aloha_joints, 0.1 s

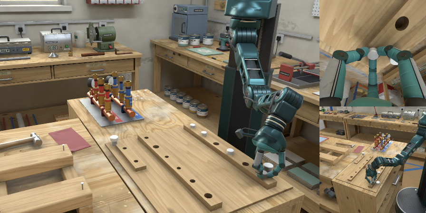R joints -32 53 63 -31 -89 -134, 609 262 44, 0 0 -100, -93 36 0, 18, tips 0 -17 152, 16 9 151, -14 8 152. Torso joints 599. Base. Camera 1510 380 594, -81 -46 -37, -50 87 3
[-0.555, 0.918, 1.099, -0.537, -1.547, -2.339, 0.12, 0.000, -0.017, 0.152, 0.016, 0.009, 0.151, -0.014, 0.008, 0.152, 0.599, 0.000, 0.000, 0.000]

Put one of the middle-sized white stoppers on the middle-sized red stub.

[-0.556, 0.926, 1.103, -0.538, -1.556, -2.345, 0.11, 0.000, 0.009, 0.137, -0.014, -0.008, 0.130, 0.018, -0.010, 0.128, 0.599, 0.000, 0.000, 0.000]
